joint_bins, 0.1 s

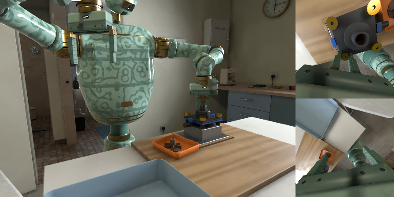R joints 116 45 -92 112 -112 119 -113, 413 -190 337, 0 0 -100, -64 -77 0, 110. L joints 80 68 -93 128 104 -96 61, 350 286 117, 1 0 -100, -49 -87 0, 22. Torso joints 380. Base. Camera 946 -285 309, -88 44 -17, 45 89 -2

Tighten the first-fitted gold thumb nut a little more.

128 128 128 128 128 128 128 255 125 128 131 128 128 127 85 1 128 128 128 128
